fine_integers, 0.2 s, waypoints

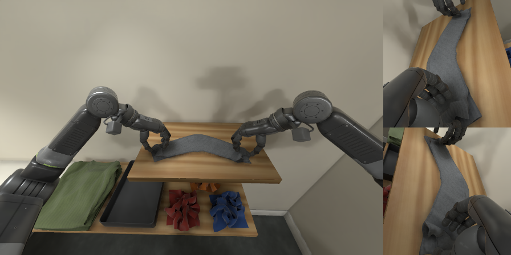R 407 -192 368, 1 1 -100, 47 88 2, 36, tips 15 22 124, 21 72 125, 4 72 125, -13 73 121, -28 75 109. L 425 127 370, 1 -2 -100, -42 91 -2, 36, tips 15 -21 124, 21 -73 125, 4 -72 126, -13 -73 121, -28 -75 109. Base. Head 0 35. Camera 80 -1 703, 81 0 -58, 0 -100 0
40695,-19199,36827,7629,30364,254,3564,1546,2151,12429,2108,7208,12496,392,7221,12538,-1255,7296,12143,-2756,7461,10940,42466,12724,36955,-6683,30659,-290,3597,1528,-2139,12433,2106,-7251,12499,400,-7222,12556,-1274,-7256,12144,-2789,-7516,10912,0,0,0,11,6180

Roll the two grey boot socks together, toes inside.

40719,-19242,39018,7633,30365,245,3555,1536,2164,12429,2113,7214,12494,365,7253,12457,-1216,7239,12136,-2813,7405,10930,42492,12683,39055,-6688,30657,-288,3596,1542,-2148,12435,2109,-7257,12497,398,-7229,12552,-1248,-7221,12136,-2743,-7495,10976,0,8,1,11,6178
